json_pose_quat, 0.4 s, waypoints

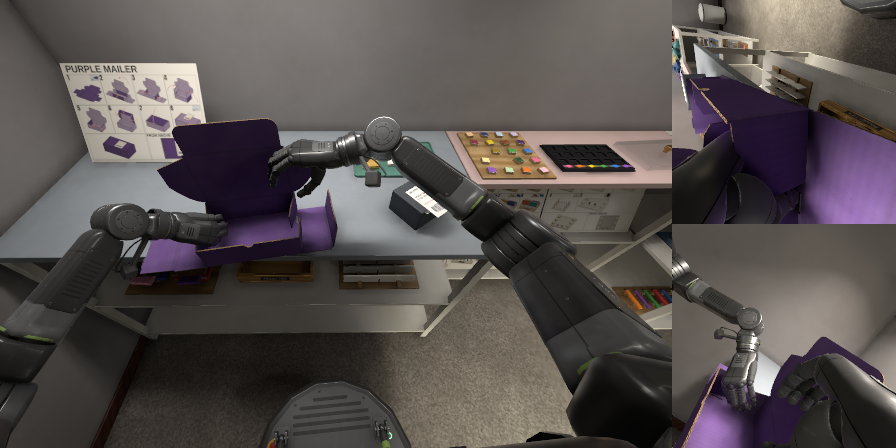R 525 61 963, 3 56 -83, 5 83 56, 47, tips 15 15 125, 21 78 125, 4 78 126, -13 79 122, -28 81 110. L 544 284 799, 70 5 -71, 20 94 27, 0, tips 17 -43 123, 16 -56 126, 4 -50 123, -12 -51 120, -27 -50 109. Base. Head -5 47. Camera 105 -7 1340, 63 -6 -77, -8 -100 1
{"right": {"position": [0.525, 0.061, 0.963], "rotation": [0.009, 0.026, 0.956, 0.291], "gripper": 0.047, "thumb": [0.015, 0.015, 0.125], "index": [0.021, 0.078, 0.125], "middle": [0.004, 0.078, 0.126], "ring": [-0.013, 0.079, 0.122], "little": [-0.028, 0.081, 0.110]}, "left": {"position": [0.544, 0.284, 0.799], "rotation": [0.369, 0.145, 0.914, 0.088], "gripper": 0.000, "thumb": [0.017, -0.043, 0.123], "index": [0.016, -0.056, 0.126], "middle": [0.004, -0.050, 0.123], "ring": [-0.012, -0.051, 0.120], "little": [-0.027, -0.050, 0.109]}, "base": [0.000, 0.000, 0.000], "head": [-0.082, 0.813]}

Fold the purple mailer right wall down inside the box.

{"right": {"position": [0.535, 0.060, 0.913], "rotation": [0.003, -0.007, 0.979, 0.204], "gripper": 0.048, "thumb": [0.015, 0.016, 0.125], "index": [0.020, 0.080, 0.125], "ring": [-0.013, 0.078, 0.122], "little": [-0.028, 0.080, 0.110]}, "left": {"position": [0.542, 0.285, 0.786], "rotation": [0.373, 0.151, 0.912, 0.085], "thumb": [0.019, -0.068, 0.110], "index": [0.020, -0.038, 0.119], "middle": [0.005, -0.047, 0.122], "ring": [-0.012, -0.052, 0.120], "little": [-0.027, -0.051, 0.109]}, "base": [0.000, 0.000, -0.001]}
